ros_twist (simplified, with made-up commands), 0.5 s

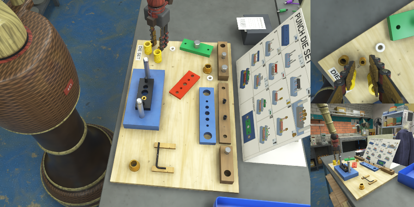R 444 351 919, 0 0 -100, 94 -33 0, 34. Base. Camera 713 -472 1774, -19 51 -84, 96 28 -5

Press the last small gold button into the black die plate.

twist: {linear: {x: 0.002, y: 0.001, z: -0.020}, angular: {x: 0.01, y: 0.00, z: 0.00}}
gripper: {position: 0.008}
cmd_vel: {linear: {x: 0.000, y: 0.000}, angular: {z: 0.000}}
